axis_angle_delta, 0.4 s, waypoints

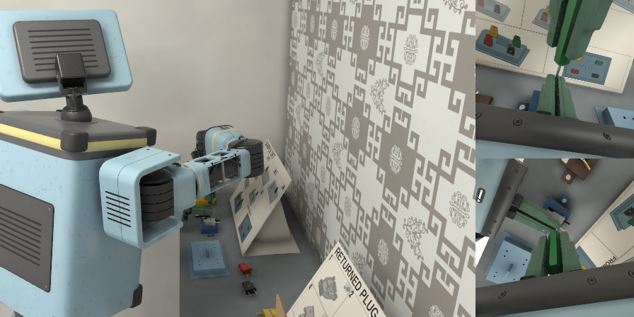R 523 -33 133, 0 0 -100, 100 -5 0, 18. L 519 -29 73, 63 -75 -20, -77 -64 0, 3. Base. Camera -632 -897 812, 79 51 -35, 55 -84 1

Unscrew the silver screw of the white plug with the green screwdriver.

right position: 0.0 0.0 -0.2; rotation: -0.01 0.01 1.00 35.9; gripper: 0.0
left position: 0.0 0.0 0.0; gripper: 0.6
base: 0.0 0.0 0.0
